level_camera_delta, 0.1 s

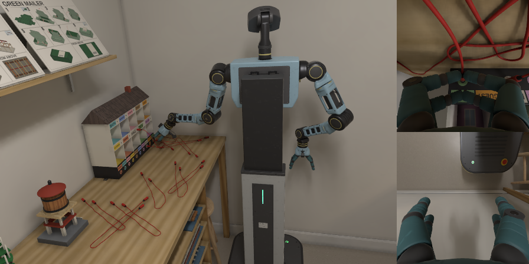R 555 953 1734, 0 100 0, -96 0 26, 112, tips 19 -66 131, 19 66 131, -19 66 131, -19 -66 131. L -353 807 1985, -66 72 20, -28 0 -96, 2, tips 19 8 109, 19 -10 109, -19 -5 108, -19 5 107. Base. Camera 1681, -3 36 93, 100 8 0

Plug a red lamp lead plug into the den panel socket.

R500500500500500500500r500500500 L498499501500500500498t500493495i500511491m500508494r500493494
